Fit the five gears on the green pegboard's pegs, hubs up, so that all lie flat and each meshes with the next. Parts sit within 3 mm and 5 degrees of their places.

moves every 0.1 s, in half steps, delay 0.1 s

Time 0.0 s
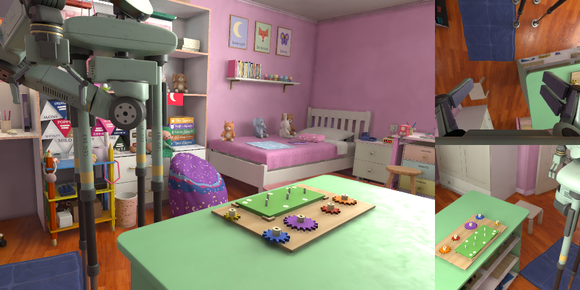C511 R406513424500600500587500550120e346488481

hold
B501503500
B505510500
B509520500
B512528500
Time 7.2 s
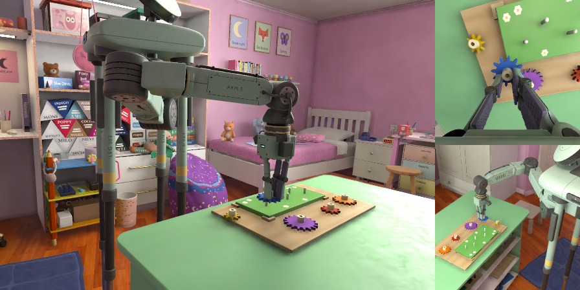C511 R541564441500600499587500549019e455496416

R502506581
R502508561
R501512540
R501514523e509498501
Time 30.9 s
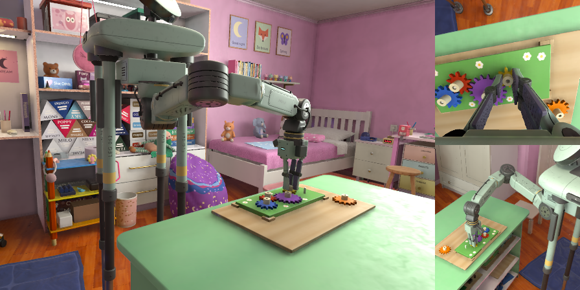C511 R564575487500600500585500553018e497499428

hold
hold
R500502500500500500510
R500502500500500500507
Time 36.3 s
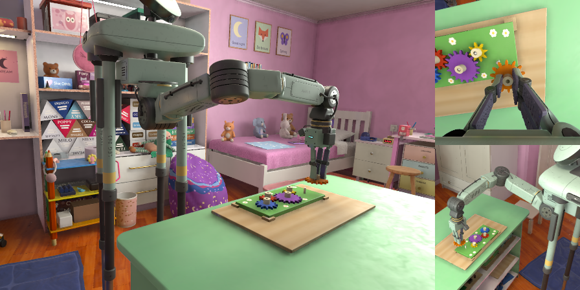C511 R584564487501600499585500553018e509496437

R478514504e490504491
R493510503e497504497
Re500502500
R500500500
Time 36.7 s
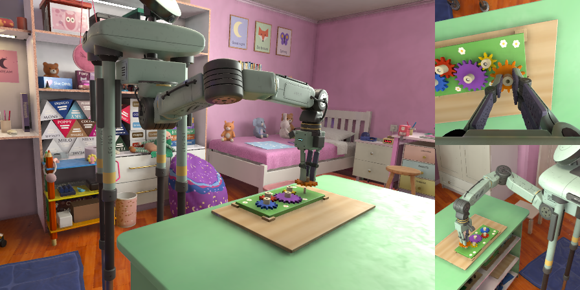C511 R578567488500600500584500554018e506497434

hold
hold
hold
R498508501
R496516501503500501500
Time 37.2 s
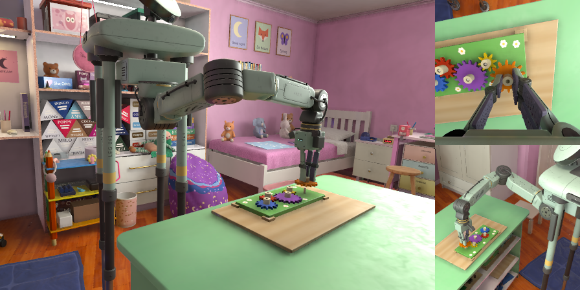C511 R578567488500600500584500554019e506497434

R497518499
R499518498
R500520500
R498524501
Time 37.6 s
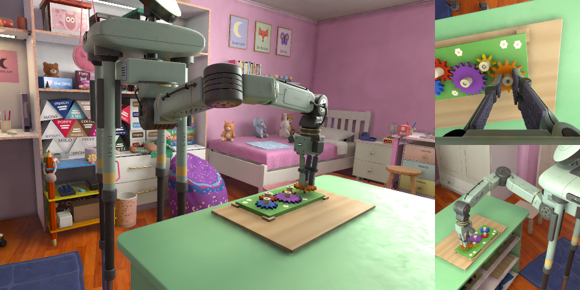C511 R577572488500600501584500554019e506500434

R500522500
R500516500
R500508500
hold
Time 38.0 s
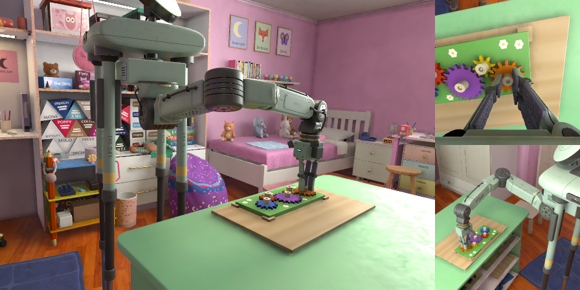C511 R577575488500600501584500554019e506502433

hold
R500500500500500500510
R500500500500500500507
hold
hold
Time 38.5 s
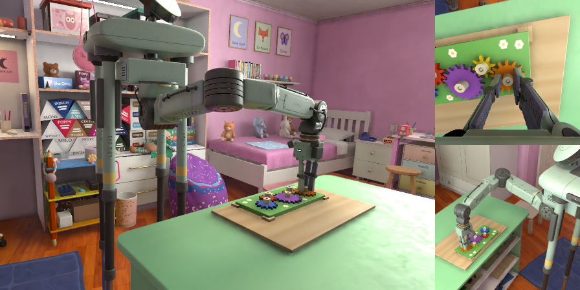C511 R577575488500600501584500554026e506502433

hold
hold
R500486500500500500511e496484501
R501468502500500500540
R504444509499500498540
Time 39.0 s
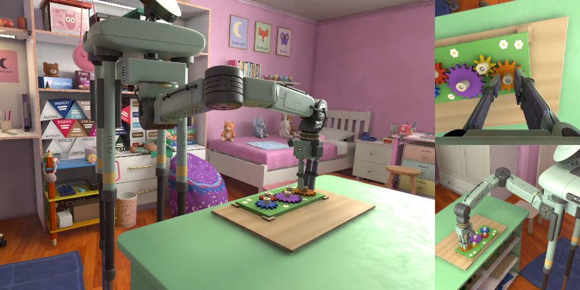C511 R577572488500600501584500554031e506499434

R508430520500500500539
R514426535e518464529
R519430548e531480535
R519444548e535504529
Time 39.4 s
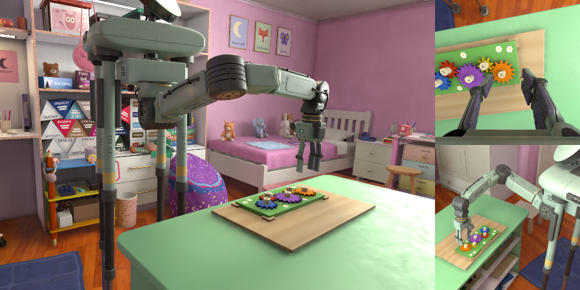C511 R580556496500600501584500554065e509493439

R517458538e529504525
R513472527
R507482519
hold
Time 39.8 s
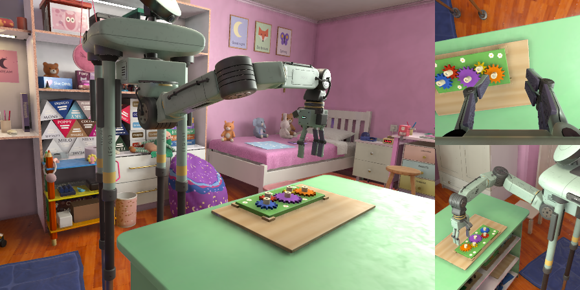C511 R583549502500600501584500554070e514493444

R501498502
hold
hold
hold
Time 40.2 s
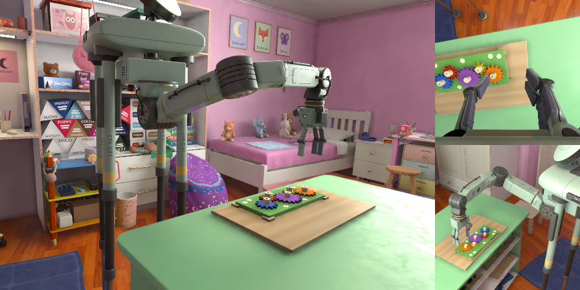C511 R583549503500600501584500554070e514493444

hold
hold
hold
hold
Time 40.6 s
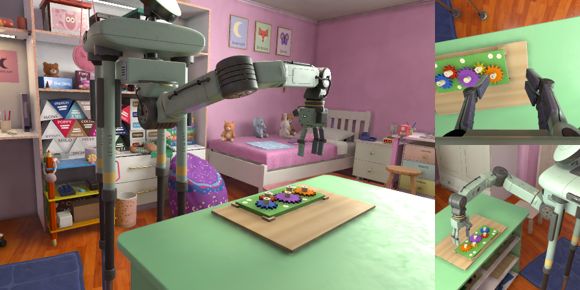C511 R583549503500600501584500554070e514493444

done
